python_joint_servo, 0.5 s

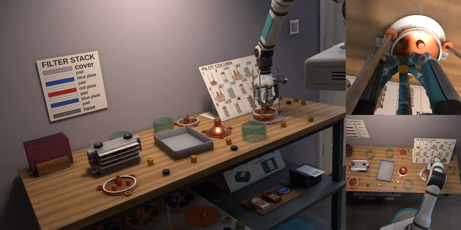R joints 37 62 79 0 39 -68, 552 -372 70, 0 0 -100, 86 51 0, 16, tips 0 -16 145, 15 -5 146, 10 13 146, -10 13 145, -16 -5 146. Torso joints 837. Base. Camera -131 1045 515, 65 -71 -28, -76 -64 -12
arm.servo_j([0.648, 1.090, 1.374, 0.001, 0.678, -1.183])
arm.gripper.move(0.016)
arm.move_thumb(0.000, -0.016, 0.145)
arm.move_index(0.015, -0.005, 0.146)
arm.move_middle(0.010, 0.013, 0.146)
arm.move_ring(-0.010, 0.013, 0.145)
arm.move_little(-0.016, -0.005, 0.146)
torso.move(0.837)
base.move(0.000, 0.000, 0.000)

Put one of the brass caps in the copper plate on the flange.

arm.servo_j([0.648, 1.125, 1.355, 0.001, 0.660, -1.181])
arm.gripper.move(0.017)
arm.move_thumb(0.000, -0.017, 0.145)
arm.move_index(0.016, -0.005, 0.146)
arm.move_middle(0.009, 0.014, 0.146)
arm.move_ring(-0.011, 0.013, 0.145)
arm.move_little(-0.017, -0.005, 0.146)
